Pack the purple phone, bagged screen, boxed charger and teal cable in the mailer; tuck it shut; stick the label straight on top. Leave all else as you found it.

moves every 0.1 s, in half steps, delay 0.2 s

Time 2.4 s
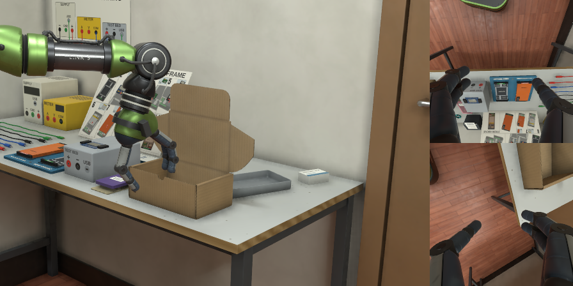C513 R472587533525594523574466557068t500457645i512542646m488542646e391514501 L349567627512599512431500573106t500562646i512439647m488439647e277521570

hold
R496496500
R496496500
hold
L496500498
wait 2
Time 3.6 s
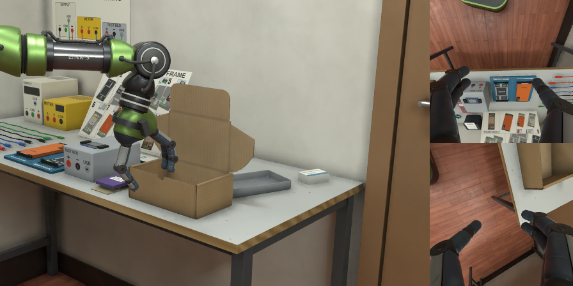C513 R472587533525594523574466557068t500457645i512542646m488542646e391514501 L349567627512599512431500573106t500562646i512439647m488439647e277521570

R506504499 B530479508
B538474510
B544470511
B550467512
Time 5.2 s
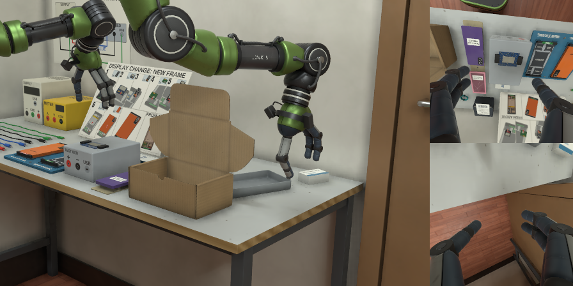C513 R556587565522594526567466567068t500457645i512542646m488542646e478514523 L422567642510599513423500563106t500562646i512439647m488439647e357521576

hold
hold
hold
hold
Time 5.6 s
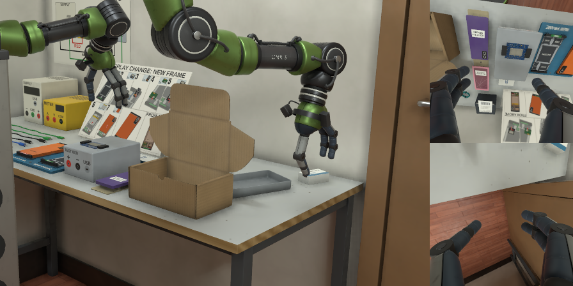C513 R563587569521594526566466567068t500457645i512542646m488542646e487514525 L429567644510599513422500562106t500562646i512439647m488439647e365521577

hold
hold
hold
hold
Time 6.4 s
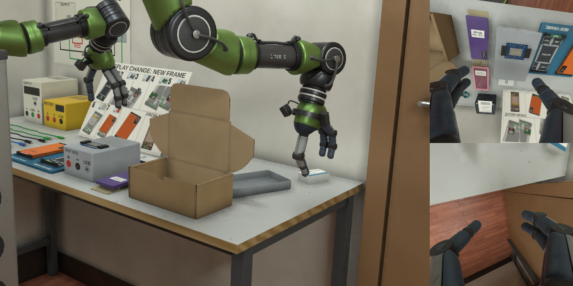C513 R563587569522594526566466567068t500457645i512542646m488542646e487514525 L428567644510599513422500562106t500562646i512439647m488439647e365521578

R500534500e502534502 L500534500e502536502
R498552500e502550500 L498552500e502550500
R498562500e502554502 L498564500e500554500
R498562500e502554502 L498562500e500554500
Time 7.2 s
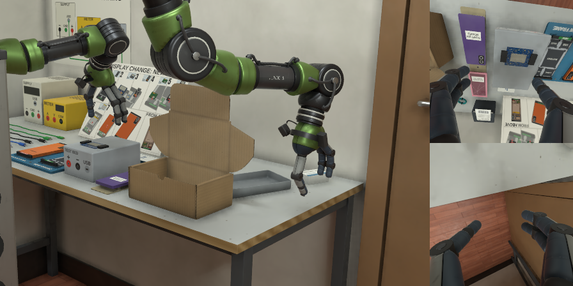C513 R563600569522594526566466567068t500457645i512542646m488542646e487525526 L428580644510599513422500562106t500562646i512439647m488439647e365532578

R498512500
hold
hold
hold
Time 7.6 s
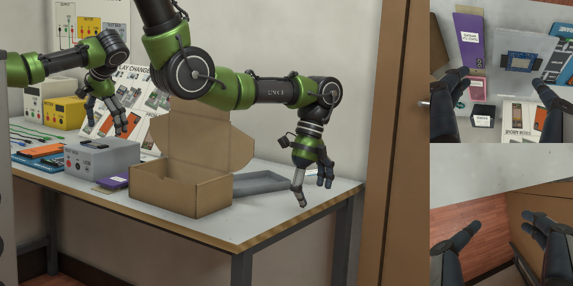C513 R563606569522594526566466567068t500457645i512542646m488542646e487533525 L428586644510599513422500562106t500562646i512439647m488439647e365539578

L514502484
L534506466
L563514449498502500500
L582524440
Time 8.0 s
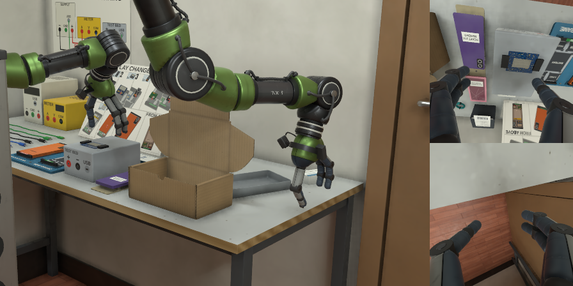C513 R563606569522594526566466567068t500457645i512542646m488542646e487533525 L429586643510599513422500562106t500562646i512439647m488439647e365540578

L591534437
L586542440500502498500
L562560455500500498500
L534574470
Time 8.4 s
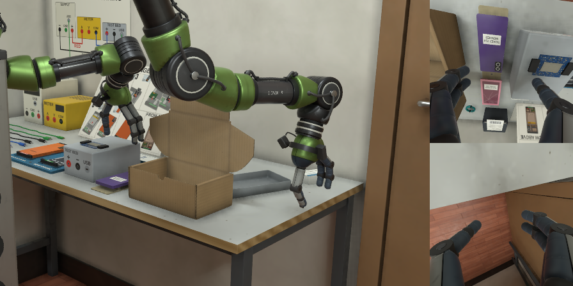C513 R563606569522594526566466567068t500457645i512542646m488542646e487533525 L443590634510599513422500563106t500562646i512439647m488439647e370540582

L512578485
L503566494
L498542498
L498522498
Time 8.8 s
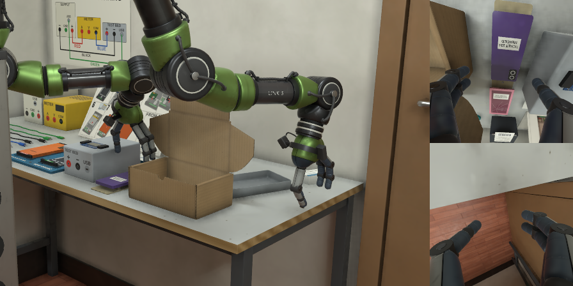C513 R563606569522594526566466567068t500457645i512542646m488542646e487533525 L449602629510599513422500563106t500562646i512439647m488439647e375540584

hold
hold
hold
L496514500
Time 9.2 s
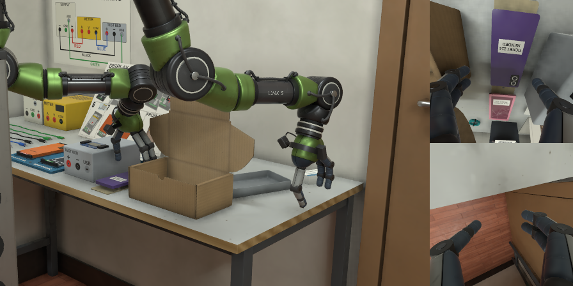C513 R563606569522594527566466567068t500457645i512542646m488542646e487533525 L450606629511599513422500563106t500562646i512439647m488439647e375540585

L496530500
L496546500
L498550500
L498544500
L498534500
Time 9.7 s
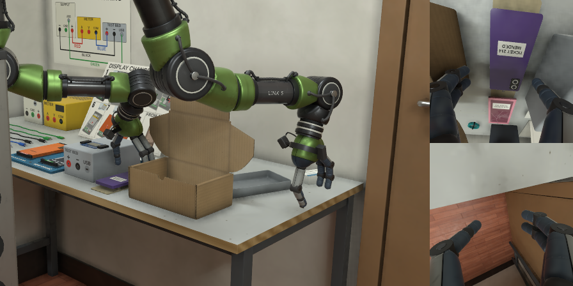C513 R563606569522594527566466567068t500457645i512542646m488542646e487533525 L449610629511599513422500563106t500562646i512439647m488439647e376540585

L498520500
hold
hold
hold
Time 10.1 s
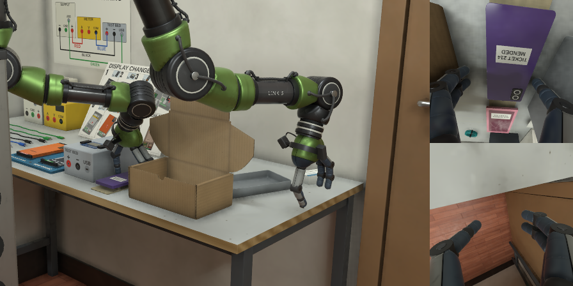C513 R563606569522594526566466567068t500457645i512542646m488542646e487533525 L449617629511599513422500563106t500562646i512439647m488439647e377540585

Lt500496500i500504500m500504500
hold
Lt500496500i500504500m500504500
Lt500496500i500504500m500504500
Lt500496500i500504500m500504500
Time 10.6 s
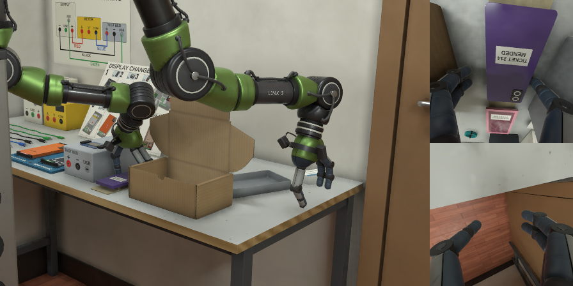C513 R563606569522594526566466567068t500457645i512542646m488542646e487533525 L449617629511599513422500563099t500559646i512443647m488443647e377540585

Lt500496500i500505500m500505500
Lt500496500i500505500m500505500
Lt500501500i500505500m500505500
Li500505500m500505500
Lt500502500i500505500m500505500
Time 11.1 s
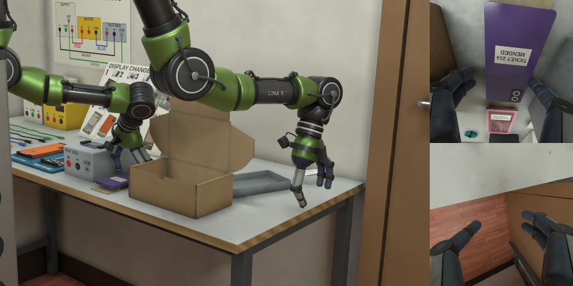C513 R563606569522594526566466567068t500457645i512542646m488542646e487533525 L449617629511599513422500563088t500554646i512449647m488449647e377540585

Li500505500m500505500
Li500505500m500505500
Li500505500m500505500
Li500505500m500505500
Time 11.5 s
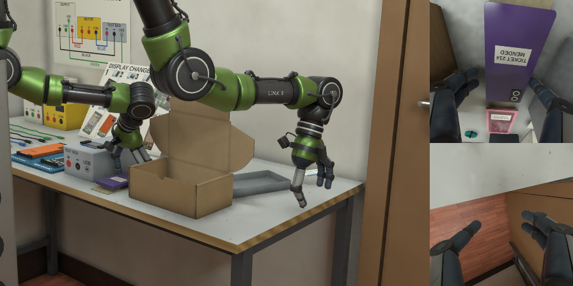C513 R563606569522594527566466567068t500457645i512542646m488542646e487533525 L449617629511599513422500563084t500556646i512455647m488455647e377540585

Li500505500m500505500
Li500505500m500505500
Li500505500m500505500
Li500505500m500505500
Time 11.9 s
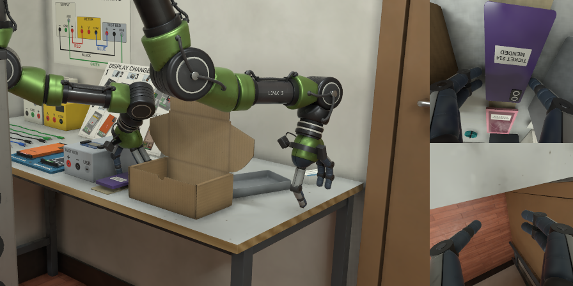C513 R563606569522594527566466567068t500457645i512542646m488542646e487533525 L449617629511599513422500563078t500556646i512460647m488460647e377540585

Li500505500m500505500
Li500505500m500505500
Li500505500m500505500
Li500505500m500505500
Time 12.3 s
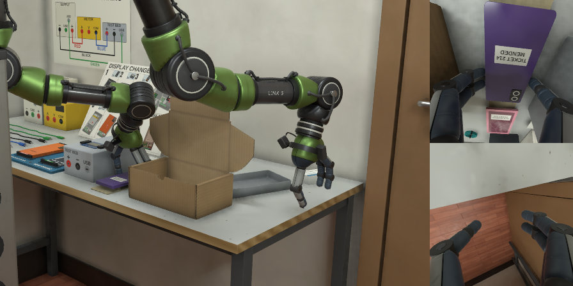C513 R563606569522594527566466567068t500457645i512542646m488542646e487533525 L449617629511599513422500563073t500556646i512466647m488466647e377540585

Li500505500m500505500
Lt500493500i500504499m500504499
Lt500479500i500512497m500512497
Lt500466497i500520494m500520494
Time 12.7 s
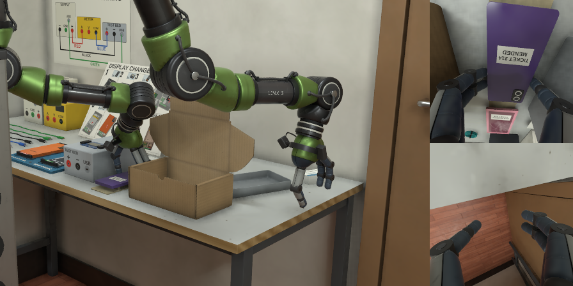C513 R563606569522594527566466567068t500457645i512542646m488542646e487533525 L449617629511599513422500563070t500557645i512470647m488470647e377540585

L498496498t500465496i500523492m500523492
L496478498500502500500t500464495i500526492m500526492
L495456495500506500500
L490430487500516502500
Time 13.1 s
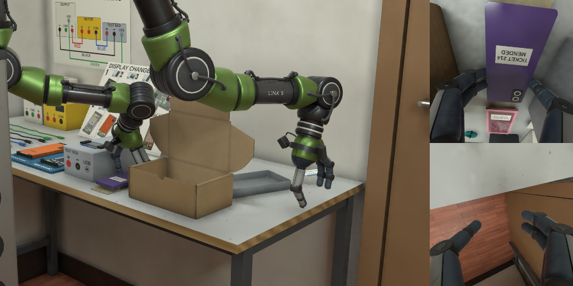C513 R563606569522594526566466567068t500457645i512542646m488542646e487533525 L449617629511599513422500563065t500553645i512470647m488470647e377540585

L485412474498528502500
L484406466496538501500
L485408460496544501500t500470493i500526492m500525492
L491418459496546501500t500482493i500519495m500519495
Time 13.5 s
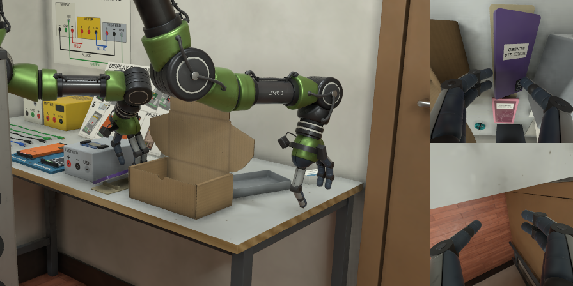C513 R563606569522594527566466567068t500457645i512542646m488542646e487533525 L448606626512599511429500571027t500530644i512486643m488486643e373540584

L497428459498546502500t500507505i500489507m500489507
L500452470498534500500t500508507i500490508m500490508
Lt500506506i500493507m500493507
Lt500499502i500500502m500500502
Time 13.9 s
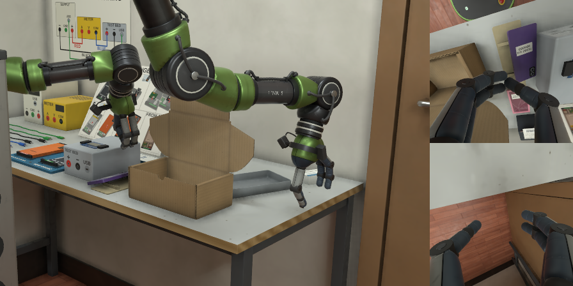C513 R563606569522594527566466567068t500457645i512542646m488542646e487533525 L447592620513599506450501586004t500517642i512496643m488496642e365540582

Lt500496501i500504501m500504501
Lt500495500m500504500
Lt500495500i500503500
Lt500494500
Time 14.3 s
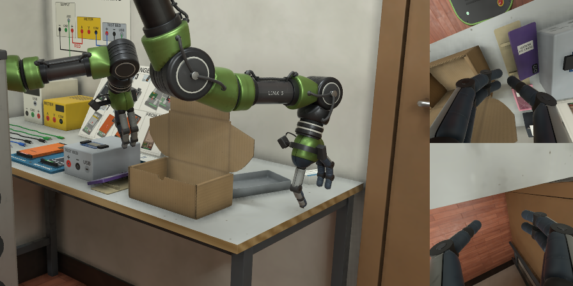C513 R563606569522594526566466567068t500457645i512542646m488542646e487533525 L447591618514599505454502589007t500518646i512494647m488494647e363540582

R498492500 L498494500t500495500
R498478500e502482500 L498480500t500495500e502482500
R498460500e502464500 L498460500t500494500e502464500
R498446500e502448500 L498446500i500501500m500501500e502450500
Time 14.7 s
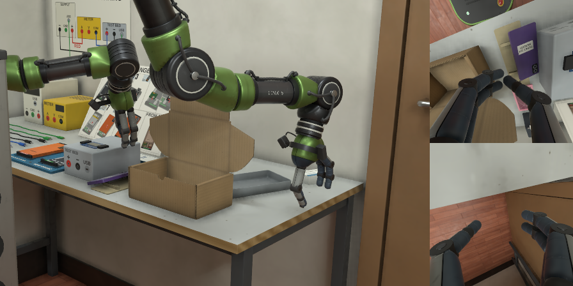C513 R563605569522594526566466567068t500457645i512542646m488542646e487533525 L447590618514599505454502589000t500511646i512496647m488496647e363540582

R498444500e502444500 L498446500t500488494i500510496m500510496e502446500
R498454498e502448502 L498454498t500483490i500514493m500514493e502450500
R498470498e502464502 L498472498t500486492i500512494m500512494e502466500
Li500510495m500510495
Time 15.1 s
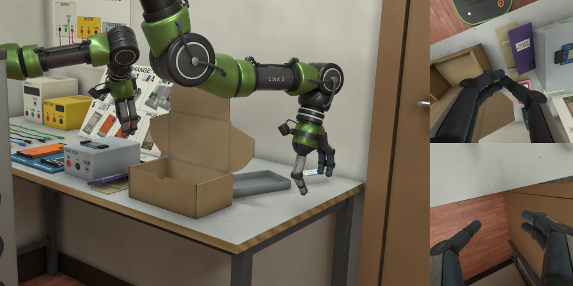C513 R563597569522594527566466567068t500457645i512542646m488542646e487526525 L447582618514599505454502589000t500505644i512498646m488498646e363533582

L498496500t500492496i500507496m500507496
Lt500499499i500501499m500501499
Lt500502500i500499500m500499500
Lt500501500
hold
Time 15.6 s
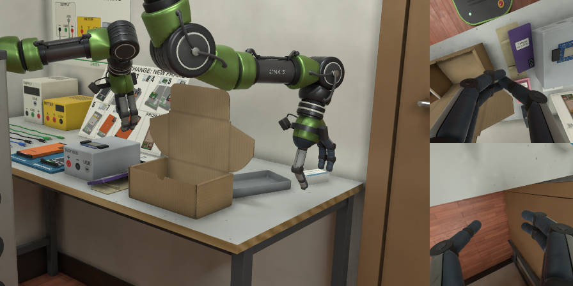C513 R563595569522594526566466567068t500457645i512542646m488542646e487522525 L447580618514599505454502589000t500505644i512498646m488498646e363529582

L498500500498494500500t500504502i500496502m500495502
L498504502494480497500t500527508i500471508m500471508
L496510503489464493500t500549506i500443505m500450506
L493516505485446490500t500561498i500441498m500446500
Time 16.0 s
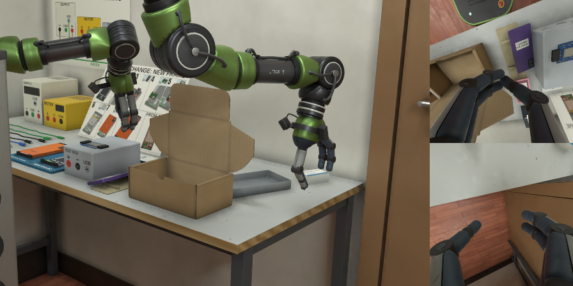C513 R563595569522594527566466567068t500457645i512542646m488542646e487522525 L447580618514599505453502588000t500509645i512495647m488494647e363529582

L491522507483436488500i500456493m500456494
L489526511482430486500m500473493
R498498500 L486530512484428482500
L482536514487428478500
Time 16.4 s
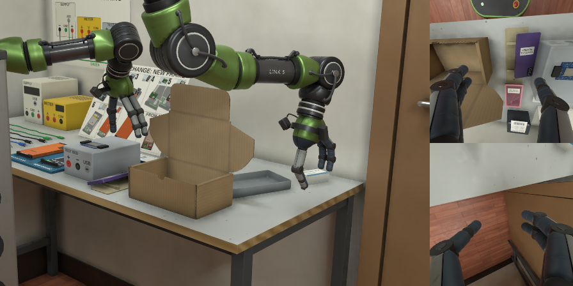C513 R563595569522594526566466567068t500457645i512542646m488542646e487522525 L446583619519598501429512569120t500571647i512432649m488435650e365529582

L480544516489428474500
L478550515491428475500m500499500
L480552516489428476500
L484550518486428480500
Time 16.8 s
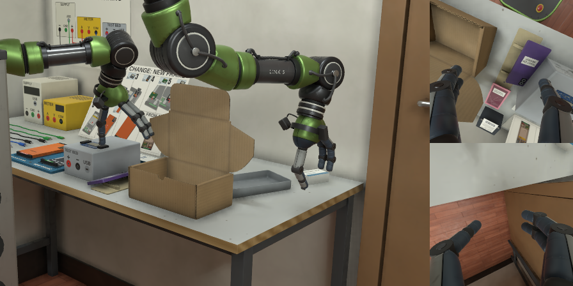C513 R563595569522594527566466567068t500457645i512542646m488542646e487522525 L444589622530595504410527534126t500575646i512426647m488426646e364529580

L485548520484428486500
L487546521481428490500
L487542521478428497500
L485536522476428501500
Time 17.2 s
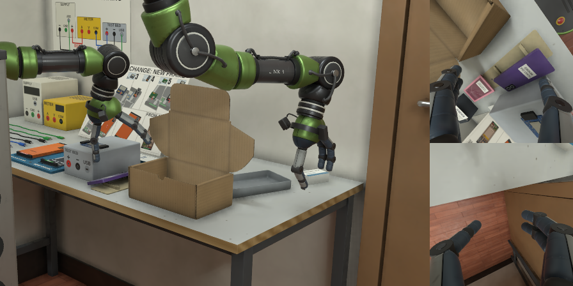C513 R563595569522594527566466567068t500457645i512542646m488542646e487522525 L442599625537592512409539487126t500575646i512426647m488426647e363528578

L485530522471430506500
L485526522468432510500
L487520521470438512500
L490516519474450513500
